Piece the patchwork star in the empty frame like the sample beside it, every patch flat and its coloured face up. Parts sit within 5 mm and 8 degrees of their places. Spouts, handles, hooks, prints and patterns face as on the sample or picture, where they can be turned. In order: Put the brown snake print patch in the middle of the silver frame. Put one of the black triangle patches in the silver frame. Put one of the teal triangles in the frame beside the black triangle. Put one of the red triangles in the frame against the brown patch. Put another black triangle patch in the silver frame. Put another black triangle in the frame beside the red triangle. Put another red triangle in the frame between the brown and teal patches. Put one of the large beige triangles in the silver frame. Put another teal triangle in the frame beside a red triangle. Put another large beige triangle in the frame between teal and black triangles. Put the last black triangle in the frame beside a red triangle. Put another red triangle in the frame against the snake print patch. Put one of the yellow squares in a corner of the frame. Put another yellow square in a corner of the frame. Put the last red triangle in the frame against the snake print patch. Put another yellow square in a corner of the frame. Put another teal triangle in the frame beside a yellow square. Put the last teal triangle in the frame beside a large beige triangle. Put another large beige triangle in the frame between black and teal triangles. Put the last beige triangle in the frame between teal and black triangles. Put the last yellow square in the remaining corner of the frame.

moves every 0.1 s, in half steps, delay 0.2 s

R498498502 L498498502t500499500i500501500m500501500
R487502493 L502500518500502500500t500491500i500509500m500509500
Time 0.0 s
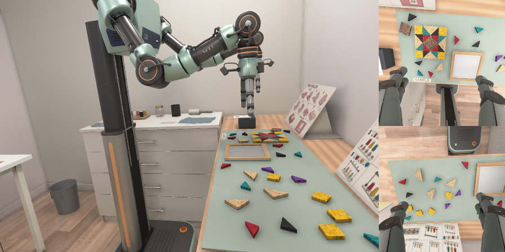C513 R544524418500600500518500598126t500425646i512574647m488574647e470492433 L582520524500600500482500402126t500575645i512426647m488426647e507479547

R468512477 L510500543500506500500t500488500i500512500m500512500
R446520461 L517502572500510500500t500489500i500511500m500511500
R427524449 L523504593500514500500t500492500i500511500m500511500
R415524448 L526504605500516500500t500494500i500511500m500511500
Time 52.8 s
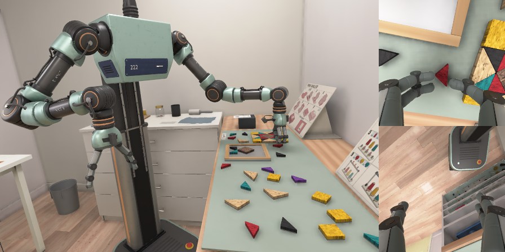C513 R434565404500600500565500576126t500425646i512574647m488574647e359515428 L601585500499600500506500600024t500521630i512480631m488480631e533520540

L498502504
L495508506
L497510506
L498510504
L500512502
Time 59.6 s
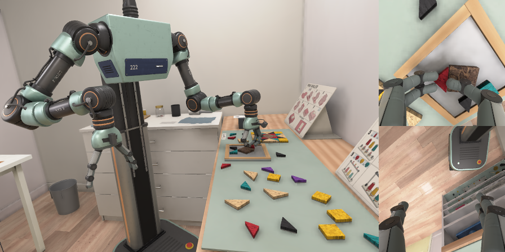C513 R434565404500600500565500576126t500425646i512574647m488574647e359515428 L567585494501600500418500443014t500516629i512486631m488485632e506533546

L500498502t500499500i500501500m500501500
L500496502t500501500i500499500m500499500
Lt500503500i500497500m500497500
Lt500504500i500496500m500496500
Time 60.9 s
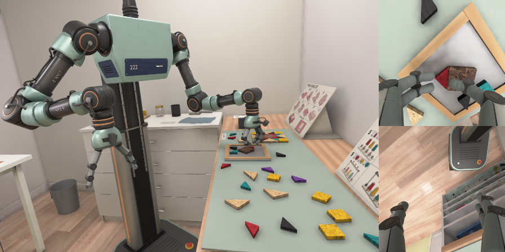C513 R434565404500600500565500576126t500425646i512574647m488574647e359515428 L568583492500600500417500444026t500522629i512479631m488479631e509532543

L568496438500506500500
L562502444498506498500
L553510453498506498500
L537512465
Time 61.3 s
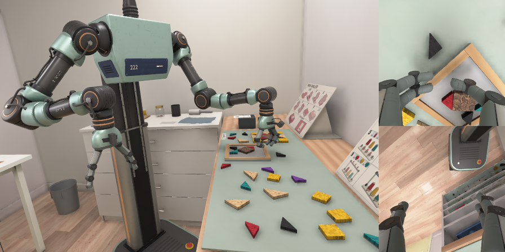C513 R434565404500600500565500576126t500425646i512574647m488574647e359515428 L580583482499600501415500447028t500523629i512478631m488477631e519527529

L520508480500504500500
L507504495
hold
hold
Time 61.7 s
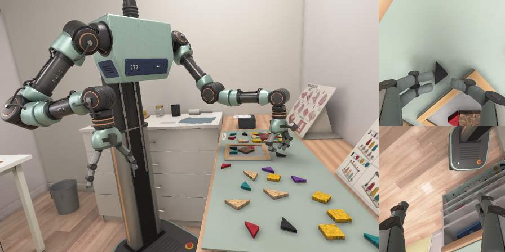C513 R434565404500600500565500576126t500425646i512574647m488574647e359515428 L590585472499600500414499450028t500523629i512478631m488477631e527520520

hold
L500508502
L500518500498498498500
L500520500
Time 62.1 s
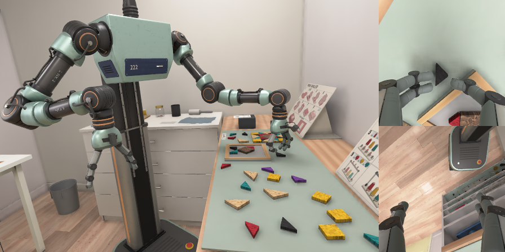C513 R434565404500600500565500576126t500425646i512574647m488574647e359515428 L590585472499600500413500451028t500523629i512478631m488477631e527520519

L498518502t500494500i500504500m500505500
Lt500493500i500505500
L500500502i500505500m500506500
L500496502t500502500i500501500m500501499
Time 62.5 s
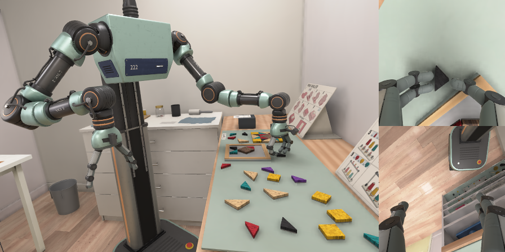C513 R434565404500600500565500576126t500425646i512574647m488574647e359515428 L590589472500600500413500450026t500522629i512479631m488478631e527520519

Lt500500498i500501499m500502498
Lt500498498i500502499
Lt500497499i500503499m500503499
Lt500496499i500503499
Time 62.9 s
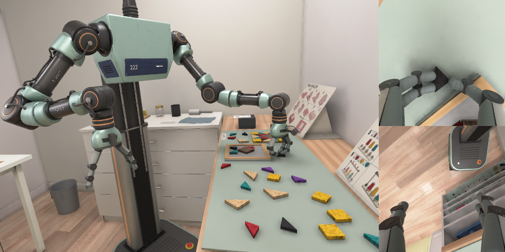C513 R434565404500600500565500576126t500425646i512574647m488574647e359515428 L590589472500600500413500450021t500520629i512482631m488482630e527519519

L498496502t500496498i500504499m500504499
L500492502t500495497i500504498m500505498
L500486502502500500500
L498482502
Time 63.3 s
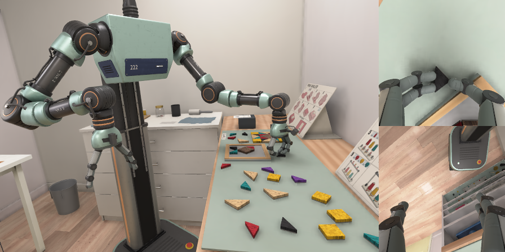C513 R434565404500600500565500576126t500425646i512574647m488574647e359515428 L590589472500600500413500450020t500519630i512482631m488482630e527520519

L492476503500496500500
L483474508
L469472513500494500500
L450476517500494500500
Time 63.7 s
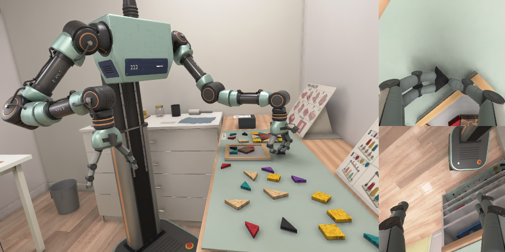C513 R434565404500600500565500576126t500425646i512574647m488574647e359515428 L590586472500600500414500449020t500519629i512482630m488482630e526520520

L436486522
L429494525500496500500
L438500522500496500500
L448504519500496502500
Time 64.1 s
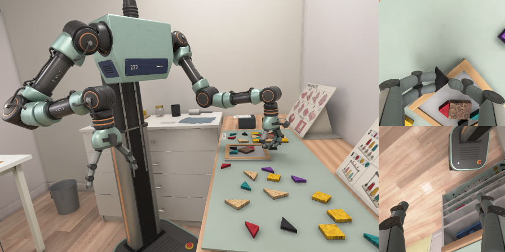C513 R434565404500600500565500576126t500425646i512574647m488574647e359515428 L580582475501600500416501446020t500519629i512482630m488482630e518526525

L469504513
L483504508
L494502503
L498502502
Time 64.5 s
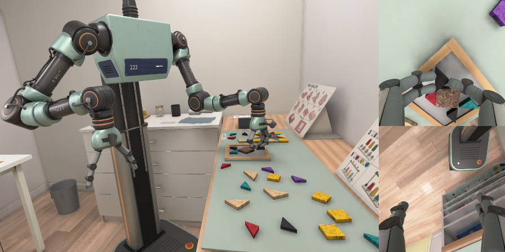C513 R434565404500600500565500576126t500425646i512574647m488574647e359515428 L570582479500600500417500444020t500520629i512482630m488482630e509531530

hold
hold
hold
L500502502
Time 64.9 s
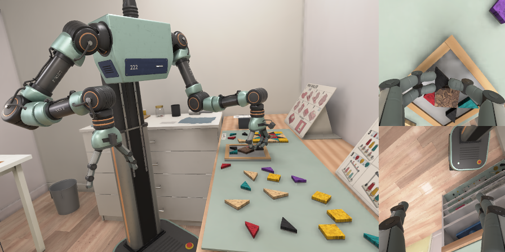C513 R434565404500600500565500576126t500425646i512574647m488574647e359515428 L569583479500600500417500444020t500520629i512482630m488482630e509531530

L502506502
L502510500
L500510500
L498512502
L498512502
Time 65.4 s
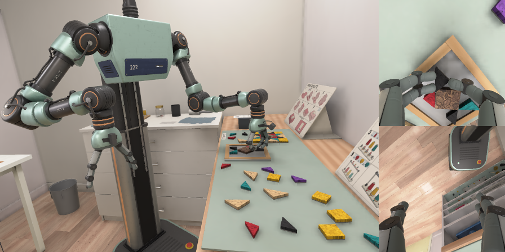C513 R434565404500600500565500576126t500425646i512574647m488574647e359515428 L570584479500600500417500444020t500520629i512482630m488482630e509531530

L498510502
Lt500496498i500503499m500504499
Lt500499500i500501500m500501500
L500496502t500501500i500499500m500499500
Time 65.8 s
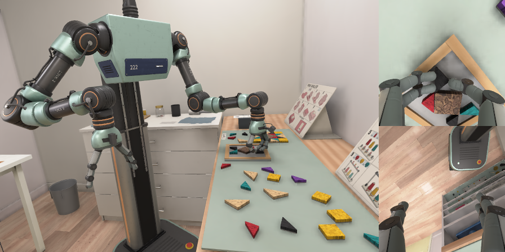C513 R434565404500600500565500576126t500425646i512574647m488574647e359515428 L569587479500600500417500444020t500520629i512482630m488482630e509531530

Lt500502500i500498500m500498500
Lt500504500i500496500m500496500
hold
hold
